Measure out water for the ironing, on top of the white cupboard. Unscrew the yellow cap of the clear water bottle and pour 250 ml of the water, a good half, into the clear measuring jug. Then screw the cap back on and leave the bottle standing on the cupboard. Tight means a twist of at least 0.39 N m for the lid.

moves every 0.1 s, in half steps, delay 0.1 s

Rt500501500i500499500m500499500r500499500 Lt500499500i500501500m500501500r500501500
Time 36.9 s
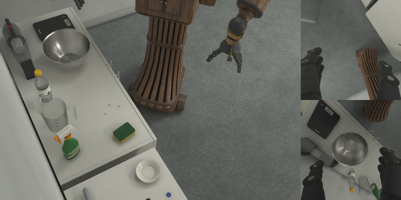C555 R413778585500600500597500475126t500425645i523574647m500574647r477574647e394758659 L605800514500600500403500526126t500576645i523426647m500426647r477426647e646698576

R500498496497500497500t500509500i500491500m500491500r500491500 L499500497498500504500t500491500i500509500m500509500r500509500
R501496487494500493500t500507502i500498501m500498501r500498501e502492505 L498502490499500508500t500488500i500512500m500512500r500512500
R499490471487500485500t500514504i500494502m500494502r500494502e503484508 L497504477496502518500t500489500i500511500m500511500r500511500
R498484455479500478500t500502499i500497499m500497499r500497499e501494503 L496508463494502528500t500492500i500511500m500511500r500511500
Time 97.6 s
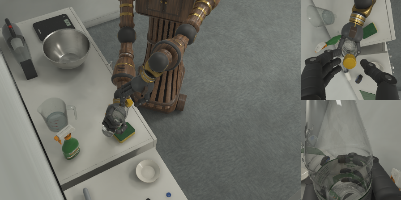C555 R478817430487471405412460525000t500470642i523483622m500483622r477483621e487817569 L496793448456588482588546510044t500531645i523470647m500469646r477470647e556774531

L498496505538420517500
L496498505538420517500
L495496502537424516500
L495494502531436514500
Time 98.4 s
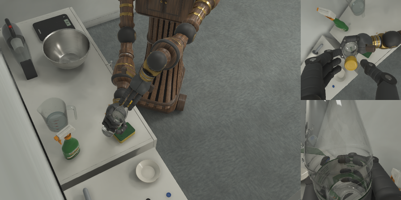C555 R478817430487471405412460525000t500470642i523483622m500483622r477483621e487817569 L495792449456588482533535588044t500531645i523470647m500469646r477470647e556772531

hold
Lt500496500i500505500m500504500r500505500
Lt500489500i500513500m500511500r500512500
Lt500489500i500513500m500512500r500512500
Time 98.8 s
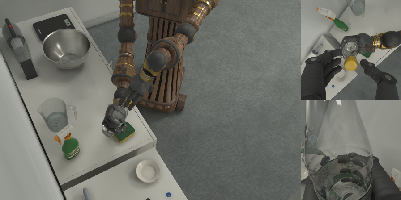C555 R478817430487471405412460525000t500470642i523483622m500483622r477483621e487817569 L495792449456588482533535588041t500530645i523473647m500471646r477473647e555772531

Lt500489500i500513499m500512500r500513499
Lt500489500i500506499m500511500r500506499
Lt500501500i500506500m500499500r500505500
Lt500497499i500501500m500503499r500501500
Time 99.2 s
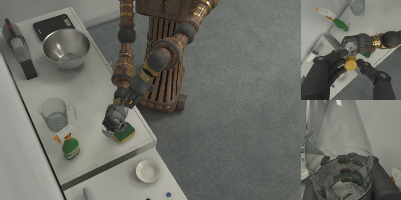C555 R478818430487471405412460525000t500470642i523483622m500483622r477483621e487817569 L495792449456588482533535588025t500522646i523486646m500479648r477484646e555773531

Lt500494497i500501499m500505497r500502499
Lt500490497i500502499m500507498r500503499
Lt500490497i500502499m500507498
Lt500490497r500504499
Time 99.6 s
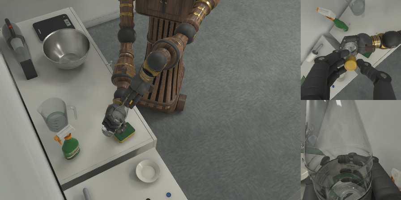C555 R478817430487471405412460525000t500470642i523483622m500483622r477483621e487817569 L495792449456588482533535588025t500521645i523488646m500479647r477485647e555773531

Lm500508498
Lt500491497
hold
hold
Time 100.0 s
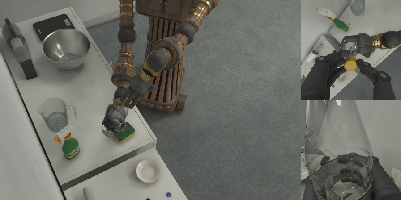C555 R478817430487471405412460525000t500470642i523483622m500483622r477483621e487817569 L495792449456588482533535588025t500521645i523489645m500479647r477485647e555773531

Lt500482493i500506498m500513496r500509497
Lt500470485i500512495m500520493r500516494
Lt500463478i500516493m500525490r500520491
Lt500469483i500508496m500523491r500517492
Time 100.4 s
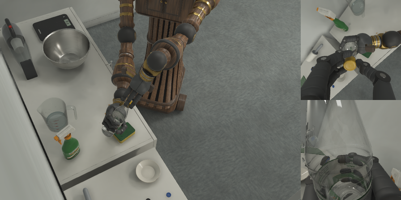C555 R478817430487472405412460525000t500470642i523483622m500483622r477483621e487817569 L495792449456588482533535588023t500519644i523497642m500478647r477486646e555773531

Lt500475488i500501500m500523492r500515494
L501500503
hold
hold
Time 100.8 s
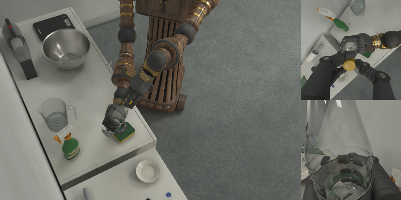C555 R478818430486472405412460524000t500470642i523483622m500483622r477483621e487817569 L495792449456588481533535588023t500518644i523501641m500477647r477485646e555773532

L501498503497510497500
L501500503490522493500
L501500503484534493500
L503500503480544491500
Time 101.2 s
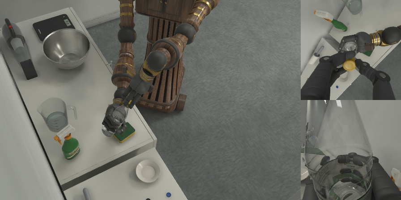C555 R478818430486472405412460525000t500470642i523483622m500483622r477483621e487817569 L495792449457588481543538582023t500518644i523501641m500477647r477485646e555773532

L503500503476548490500
L503502503476550490500
L503502503476550490500
L504500502476550490500
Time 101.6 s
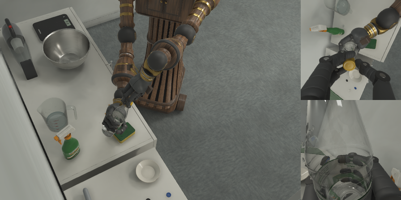C555 R478818430486472405412460525000t500470642i523483622m500483622r477483621e487817569 L496793450456588481571546553023t500518644i523501641m500477647r477485646e555775532

L504500502476550490500
L504500502478546490500
L504500502482538490500
L504500502488528493500
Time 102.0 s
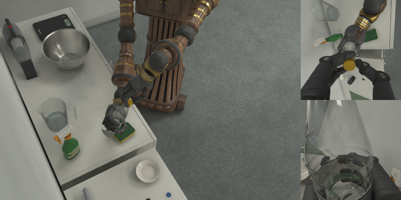C555 R478817430486471405412460525000t500470642i523483622m500483622r477483621e487817569 L496793450456588481587547517023t500518644i523501641m500477647r477485646e556776532

L502500501493516497500
hold
hold
hold
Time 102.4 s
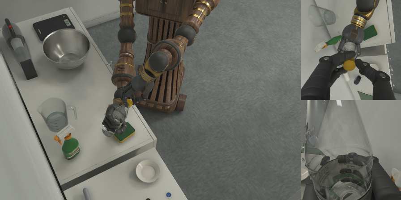C555 R478818430486471405412460525000t500470642i523483622m500483622r477483621e487817569 L496793450456588482589546506023t500518644i523501641m500477647r477485646e556776532

L502498501495510496500
L502500501490522493500
L504500502484532491500
L504500502480540491500t500476488r500516493
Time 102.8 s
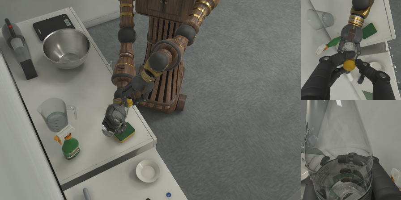C555 R478817430486471405412460525000t500470642i523483622m500483622r477483621e487817569 L497793450456588482590544493023t500518644i523501641m500477647r477485646e556776532

L504500500478544490500
L503500499478544490500
L503500499478544490500
L503500499479544489500
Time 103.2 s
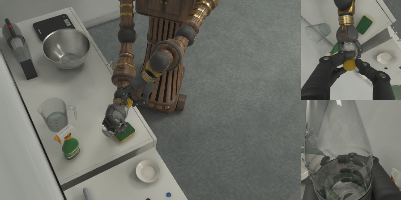C555 R478818430486471405412460525000t500470642i523483622m500483622r477483621e487817569 L497794449456588482584534458023t500518644i523501641m500477647r477486646e556776531

L503498499482536490500
L503498499485526494500
L502500501493514497500
L502500501
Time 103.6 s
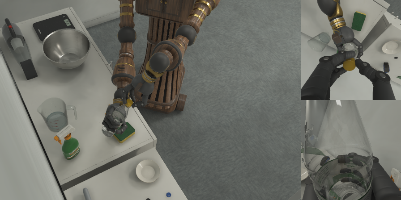C555 R478817430486471405412460525000t500470642i523483622m500483622r477483621e487817569 L497794449456588482573523435023t500518644i523501641m500477647r477486646e557775531

Lt500473486i500501499m500526490r500518492
Lt500476489i500499500m500524491r500516494
L502498501496504498500
L502498501487522494500t500473486i500501499m500526490r500518492
